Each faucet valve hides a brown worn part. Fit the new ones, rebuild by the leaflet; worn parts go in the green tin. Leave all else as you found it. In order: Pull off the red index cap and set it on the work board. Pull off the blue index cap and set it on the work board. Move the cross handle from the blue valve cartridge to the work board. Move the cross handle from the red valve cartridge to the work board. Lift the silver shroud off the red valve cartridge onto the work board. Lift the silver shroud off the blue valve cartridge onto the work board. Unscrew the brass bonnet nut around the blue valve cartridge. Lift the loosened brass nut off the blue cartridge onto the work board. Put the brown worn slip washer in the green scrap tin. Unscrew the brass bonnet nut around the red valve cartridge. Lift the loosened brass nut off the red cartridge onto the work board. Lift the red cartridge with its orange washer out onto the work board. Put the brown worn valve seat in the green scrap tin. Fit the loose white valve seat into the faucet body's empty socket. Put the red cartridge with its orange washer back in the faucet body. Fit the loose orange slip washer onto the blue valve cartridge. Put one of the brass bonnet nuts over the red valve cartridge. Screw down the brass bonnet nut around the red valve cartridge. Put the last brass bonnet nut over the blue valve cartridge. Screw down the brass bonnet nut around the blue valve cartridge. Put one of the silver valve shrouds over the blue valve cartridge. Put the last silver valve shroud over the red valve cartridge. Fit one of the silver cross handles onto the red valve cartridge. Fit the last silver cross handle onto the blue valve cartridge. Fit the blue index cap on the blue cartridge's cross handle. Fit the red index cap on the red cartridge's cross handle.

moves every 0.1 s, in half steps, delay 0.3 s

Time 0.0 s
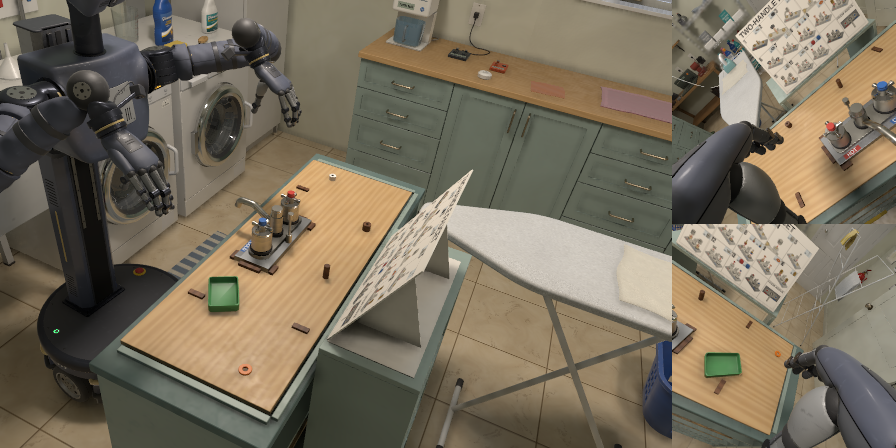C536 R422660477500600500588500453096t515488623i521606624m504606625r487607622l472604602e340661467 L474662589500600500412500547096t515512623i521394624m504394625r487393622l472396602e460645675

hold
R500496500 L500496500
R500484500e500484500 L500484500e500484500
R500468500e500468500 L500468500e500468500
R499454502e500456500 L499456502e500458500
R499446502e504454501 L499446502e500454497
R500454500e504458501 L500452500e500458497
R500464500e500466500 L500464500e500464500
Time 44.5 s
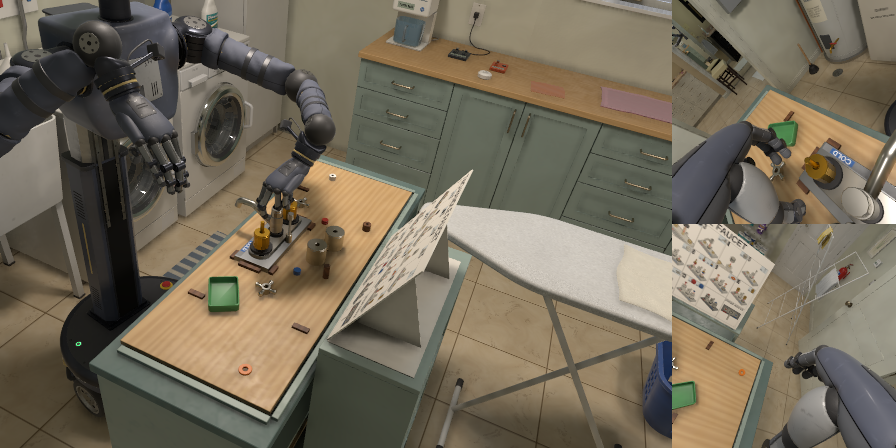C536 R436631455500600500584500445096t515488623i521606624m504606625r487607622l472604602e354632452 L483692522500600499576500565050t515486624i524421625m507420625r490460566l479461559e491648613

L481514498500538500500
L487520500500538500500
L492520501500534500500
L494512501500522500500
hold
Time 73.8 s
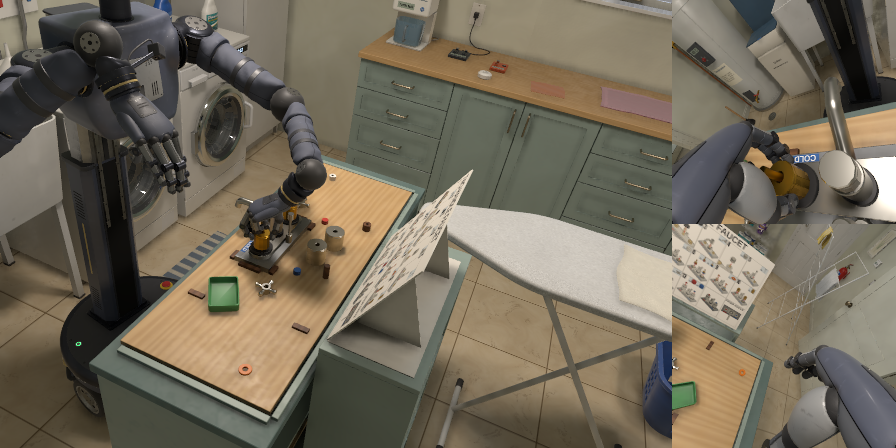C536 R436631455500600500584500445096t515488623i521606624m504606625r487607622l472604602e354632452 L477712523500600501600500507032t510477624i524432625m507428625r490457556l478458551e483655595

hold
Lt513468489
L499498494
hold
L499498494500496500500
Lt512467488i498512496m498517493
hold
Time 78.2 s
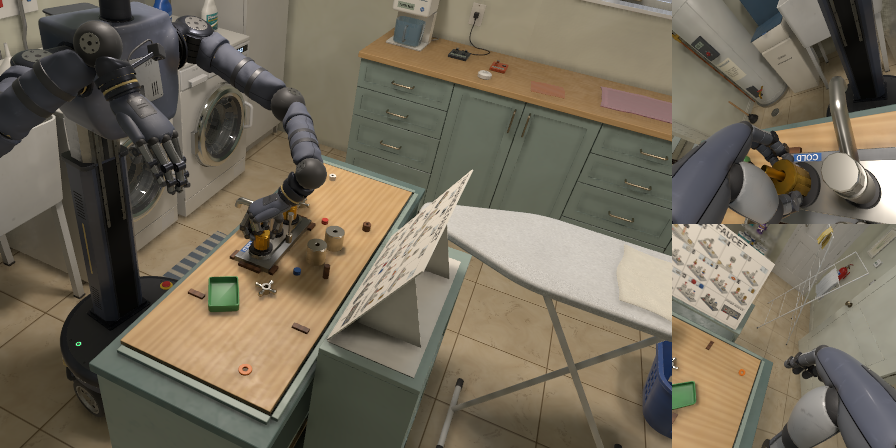C536 R436631455500600500584500445096t515488623i521606624m504606625r487607622l472604602e354632452 L477712522500600501599500512032t515476624i524431625m505429625r490457556l478458551e484656596

hold
L497498498498496499500
hold
hold
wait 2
L500498497500496500500
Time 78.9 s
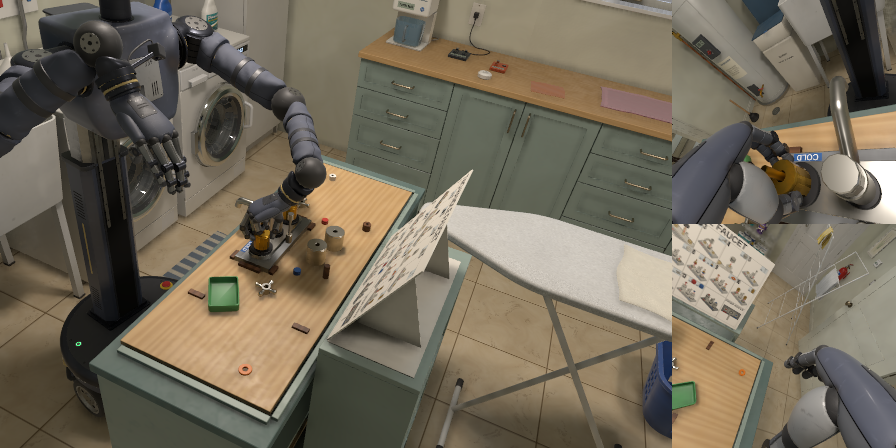C536 R436631455500600500584500445096t515488623i521606624m504606625r487607622l472604602e354632452 L477712522501600500599499513032t515477624i524431625m505429625r490457556l478458551e484656596

hold
hold
Li496517495m501517494
hold
L498498499500496500500
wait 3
L498498499500496500500
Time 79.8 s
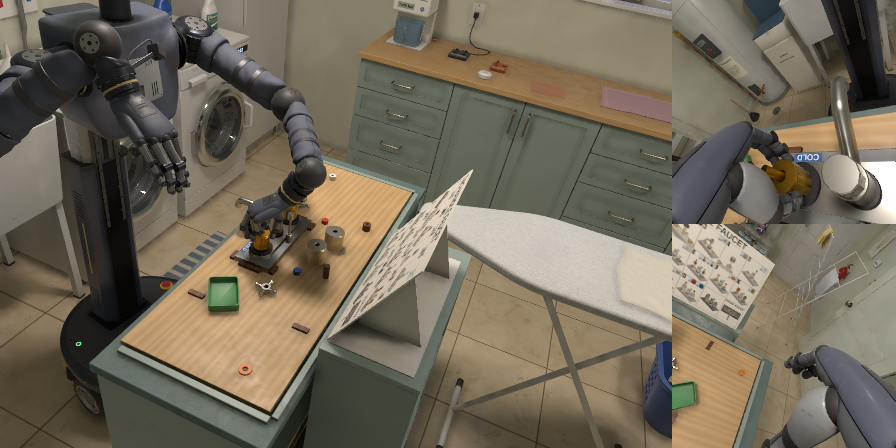C536 R436631455500600500584500445096t515488623i521606624m504606625r487607622l472604602e354632452 L477712522500600500599500514032t516477624i524431625m506429625r490457556l478458551e484656596

hold
hold
L498498499500496500500t508465487m500516494
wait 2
L498498499498496499500
hold
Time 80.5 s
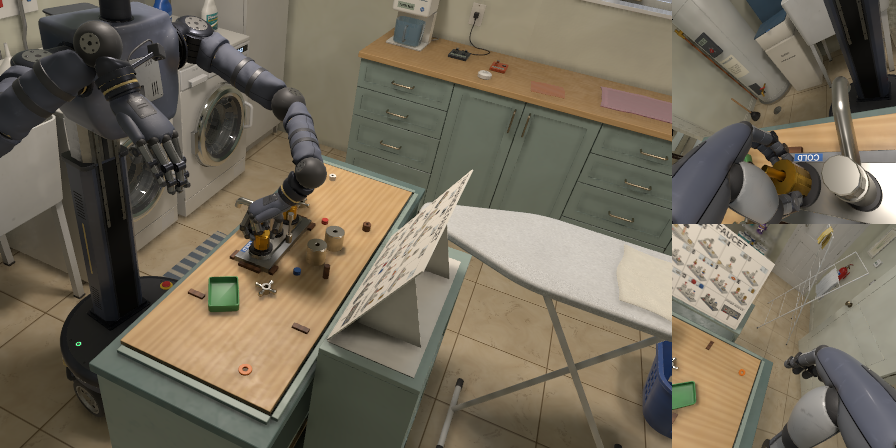C536 R436631455500600500584500445096t515488623i521606624m504606625r487607622l472604602e354632452 L477712522500600501599500515032t516477624i524430625m506429625r490457556l478458551e484656597

hold
Lt509466487i497517495
L498498499500496500500
hold
L498498499500496500500
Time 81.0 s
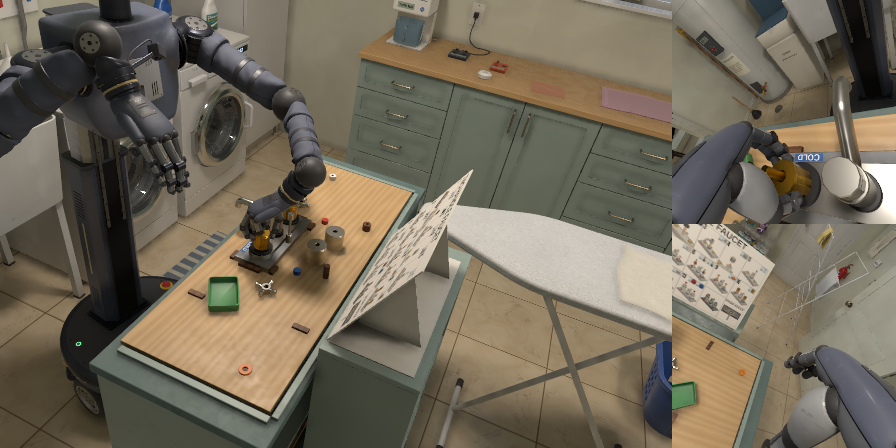C536 R436631455500600500584500445096t515488623i521606624m504606625r487607622l472604602e354632452 L477712522501600500599500516032t515477624i524430625m507429625r490457556l478458551e484656597

hold
L498498499500496500500
hold
hold
hold
hold
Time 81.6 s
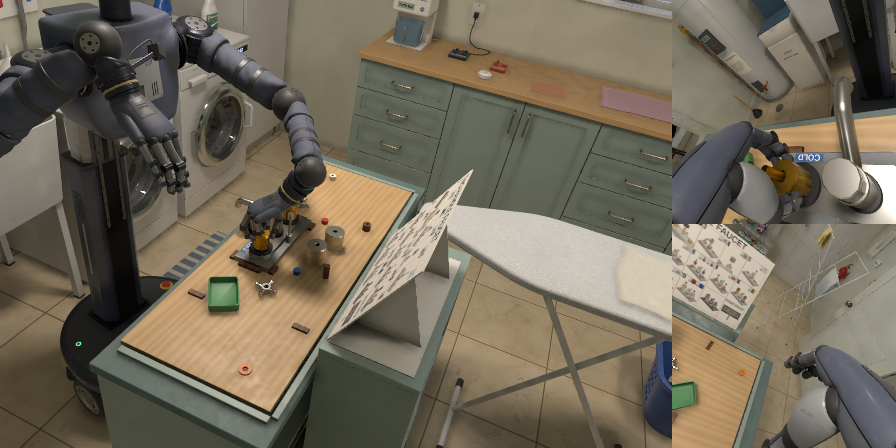C536 R436631455500600500584500445096t515488623i521606624m504606625r487607622l472604602e354632452 L477712522500600500598500518032t515477624i524431625m507429625r490457556l478458551e484656598

L498498499500496500500
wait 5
L498498499500496500500
hold
hold
hold
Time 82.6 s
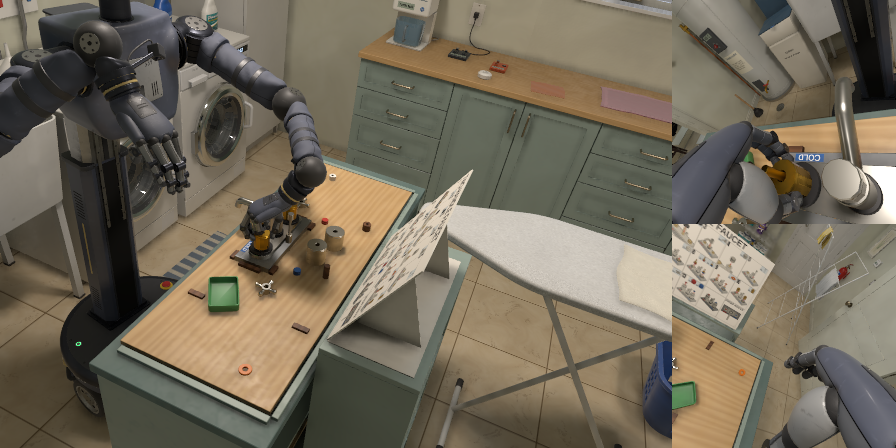C536 R436631455500600500584500445096t515488623i521606624m504606625r487607622l472604602e354632452 L477712522500600500598500518032t515477624i524431625m507429625r490457556l478458551e484656598

L498498499500496500500
L498498499500494500500
hold
L498498499500494500500
hold
L498498499498494499500
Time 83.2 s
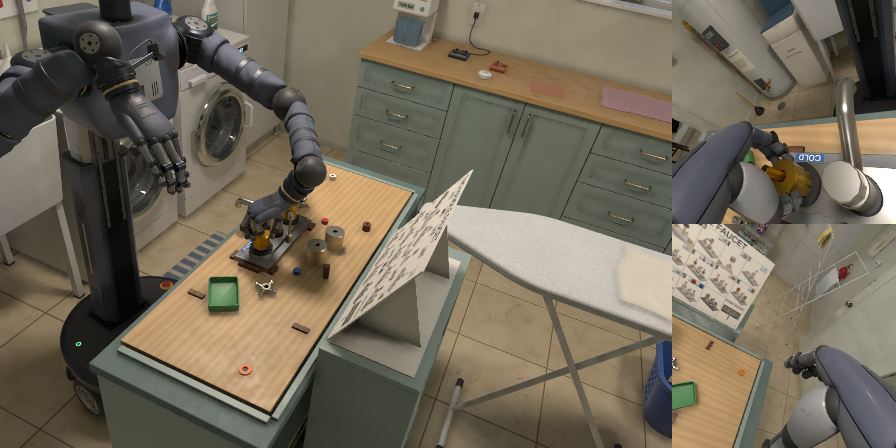C536 R436631455500600500584500445096t515488623i521606624m504606625r487607622l472604602e354632452 L477712522500600500598500520032t515477624i524431625m507429625r490457556l478458551e485656598

hold
L500498500500496500500
hold
hold
hold
